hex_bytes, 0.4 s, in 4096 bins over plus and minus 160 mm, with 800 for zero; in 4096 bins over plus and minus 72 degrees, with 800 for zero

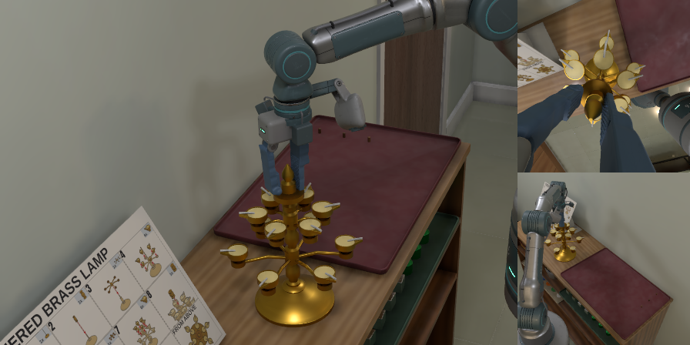R 14 836 1358, -1 100 -1, 89 1 46, 34. Base. Camera 1961, -3 51 86, 100 6 0

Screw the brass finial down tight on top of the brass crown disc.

8048027FD7FB8017FAFED800800800
